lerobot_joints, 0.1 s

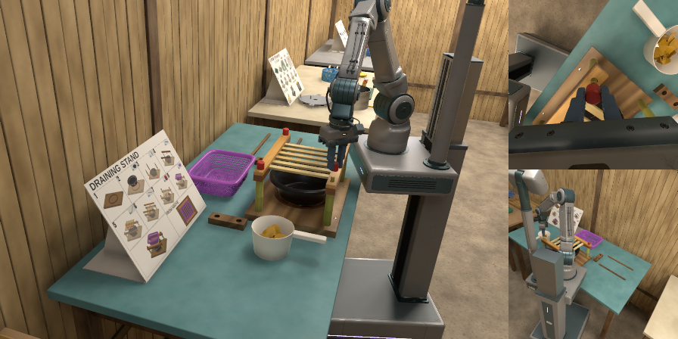R joints -20 22 40 116 -19 48 133, 313 346 234, 0 -1 -100, 88 48 0, 22. Torso joints 533. Base. Camera 552 1534 771, 0 -90 -43, -100 -2 4
{"j1.pos": -20.4, "j2.pos": 22.0, "j3.pos": 40.1, "j4.pos": 116.2, "j5.pos": -19.1, "j6.pos": 48.5, "j7.pos": 132.9, "grip.pos": 20, "t1.pos": 532.6, "forward.pos": 0.0, "left.pos": 0.0, "turn_left.pos": 0.0}

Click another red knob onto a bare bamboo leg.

{"j1.pos": -20.5, "j2.pos": 22.2, "j3.pos": 39.9, "j4.pos": 116.4, "j5.pos": -19.4, "j6.pos": 48.1, "j7.pos": 133.0, "grip.pos": 11, "t1.pos": 532.5, "forward.pos": 0.0, "left.pos": 0.0, "turn_left.pos": 0.0}
